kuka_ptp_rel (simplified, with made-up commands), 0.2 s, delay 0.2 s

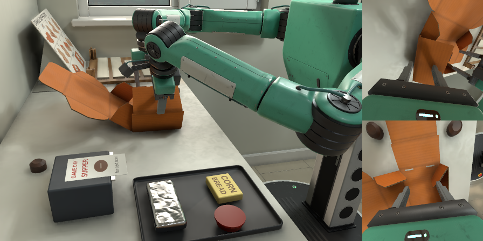R joints 90 24 -84 81 -90 98 -32, 659 -102 83, -3 -2 -100, -100 2 3, 72. L joints 78 34 -66 85 -82 85 -131, 664 106 106, -1 -49 -87, -1 -87 49, 52. Torso joints 510. Base. Camera 794 874 421, -22 -87 -43, -97 23 2

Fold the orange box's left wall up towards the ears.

R: PTP_REL {A1 -0.04, A2 -0.11, A3 -0.03, A4 -0.25, A5 -0.01, A6 -0.01, A7 -0.14}
R: GRIP(72.0)
L: PTP_REL {A1 2.04, A2 -3.25, A3 -4.58, A4 -0.84, A5 -5.09, A6 3.16, A7 2.65}
SET_base({forward 0.1, left 0.3, turn_left 0.07})
